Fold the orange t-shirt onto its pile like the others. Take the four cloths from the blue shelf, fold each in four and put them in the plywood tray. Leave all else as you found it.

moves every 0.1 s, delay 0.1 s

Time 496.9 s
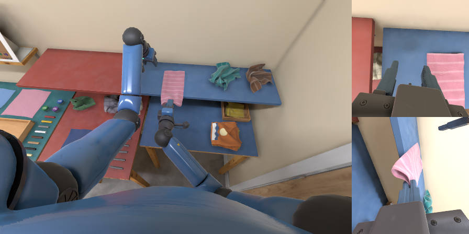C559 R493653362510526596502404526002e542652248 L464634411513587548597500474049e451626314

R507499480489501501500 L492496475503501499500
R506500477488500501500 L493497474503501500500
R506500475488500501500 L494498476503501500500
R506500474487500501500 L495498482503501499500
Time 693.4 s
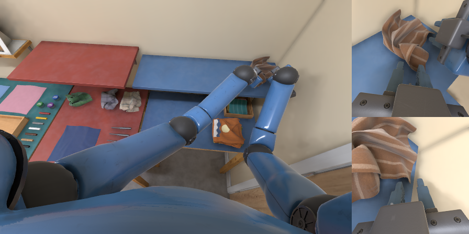C559 R628636391547558566559424525028e573636286 L597635386559560554558514420028e503609301

R499504503494491487500 L502501503
R499502502496495492500
R499500500499498497500 L500500500
hold
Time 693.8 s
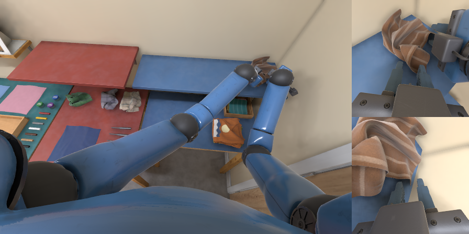C559 R628637392549556567547419534028e572637285 L598636387559560554558514420031e504608302

hold
hold
hold
R502501503 L501501501
R504502505 L503502503
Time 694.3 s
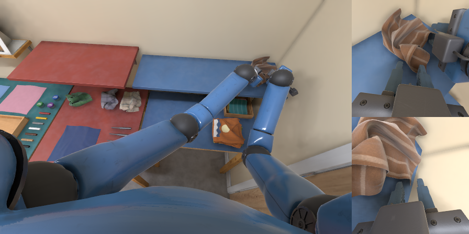C559 R628637392549556567546418534028e572637285 L598636387559560554558514420031e504608302

R505502506500501500500 L503503503
R504501506 L503503503
R503499505 L503503503
R503500504 L503502503
